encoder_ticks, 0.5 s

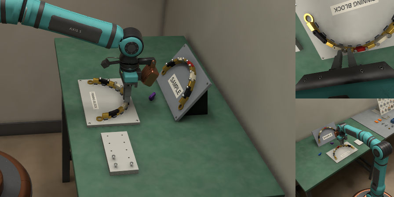R joints -9 1 104 0 74 -7, 655 91 53, 0 0 -100, -28 96 0, 17. Camera 738 -1435 1027, 0 84 -54, 99 6 9
1948,2061,3237,2046,2891,1965,17

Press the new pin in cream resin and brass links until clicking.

1948,2062,3244,2046,2883,1965,17
